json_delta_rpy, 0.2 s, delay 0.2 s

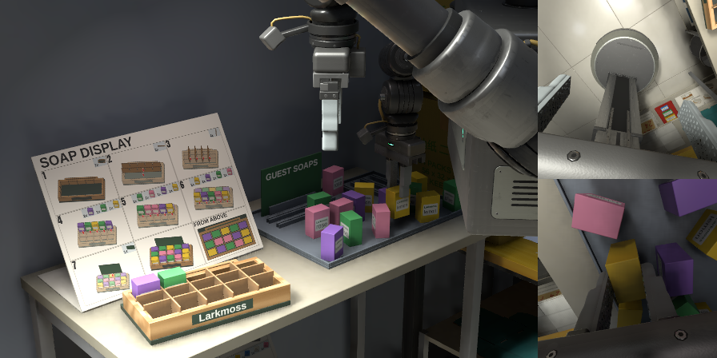R 198 -560 92, 1 0 -100, 64 -77 1, 29. L 313 50 428, 0 0 -100, 0 -100 0, 110. Base. Camera 259 1253 821, 11 -92 -36, -99 -11 -2

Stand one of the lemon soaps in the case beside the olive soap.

{"right": {"position": {"x": 20.3, "y": 19.7, "z": 23.4}, "rotation": {"roll": 0.3, "pitch": 0.0, "yaw": -0.2}, "grip": 0.23}}
